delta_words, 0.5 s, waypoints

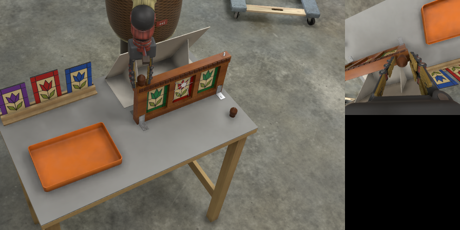R -16 1119 1143, 1 100 -1, -97 1 -25, 45. Base. Camera 1354, 7 75 66, 100 -9 0

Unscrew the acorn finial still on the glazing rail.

R up 1 away 1 tipaway 0 close 45 B500500500
